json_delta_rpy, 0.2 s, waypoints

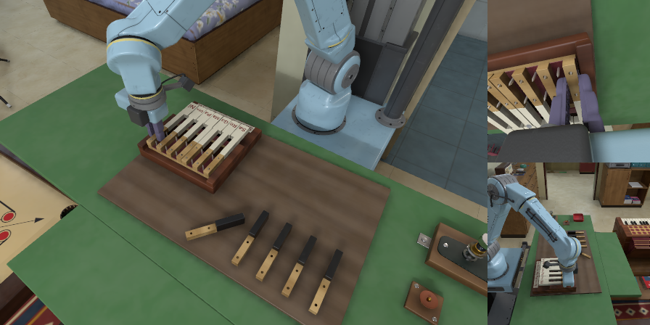R 504 -203 60, 0 1 -100, 5 -100 -1, 11. Camera 787 209 520, -54 -36 -76, -57 82 1

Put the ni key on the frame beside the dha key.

{"arm": {"position": {"x": -0.6, "y": 1.3, "z": 0.0}, "grip": 0.37}}
